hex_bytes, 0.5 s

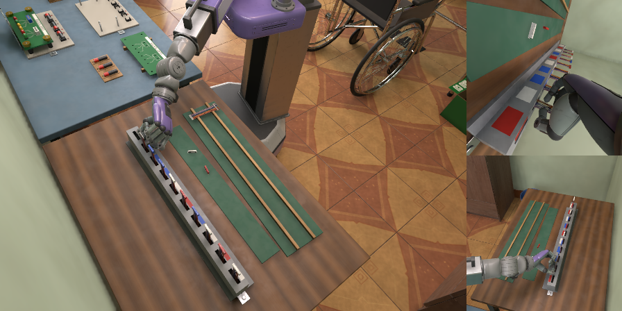R -203 723 543, -70 48 -53, 62 4 -79, 0, tips 17 32 104, 18 62 104, 7 34 81, -9 30 75, -18 31 67. Base. Camera 1593, 6 81 58, 100 -7 0

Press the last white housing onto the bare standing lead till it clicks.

8008008007F57F7816E427FD7B87FF7F484A80C80281A84A80180D82D7ED81082F800800800
